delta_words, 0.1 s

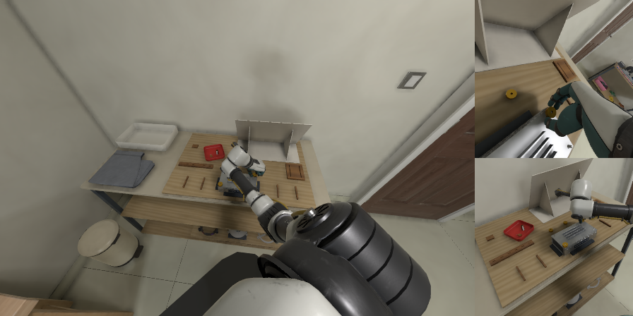R 96 679 542, 0 100 0, 93 0 36, 23, tips 16 27 124, 24 65 125, 6 66 125, -10 43 56, -22 42 51. Base. Head -39 45. Camera 760, 0 71 70, 100 0 0

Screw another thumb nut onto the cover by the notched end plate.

R right 1 ccw 30 open 9t499495500i499505500m500504500r500499504l500499504 B500500500
